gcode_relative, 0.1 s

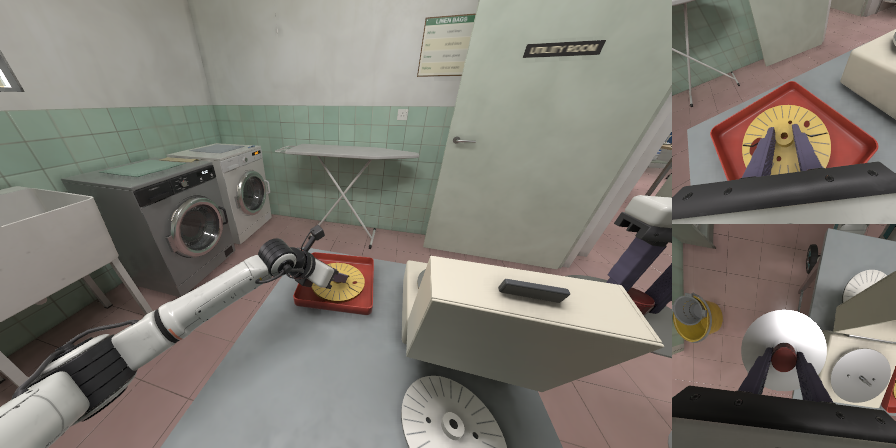R 465 -436 202, 0 0 -100, 15 99 0, 43. L 665 55 29, 60 -42 -68, -57 -82 0, 31. Base. Camera 160 9 484, 87 9 -49, 10 -99 0

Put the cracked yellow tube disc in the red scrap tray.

T1 G91 G1 X0.0 Y0.0 Z0.0 A0.0 B0.0 C0.0 S33.5
T2 G91 G1 X0.0 Y0.0 Z0.0 A0.0 B0.0 C0.0 S46.1
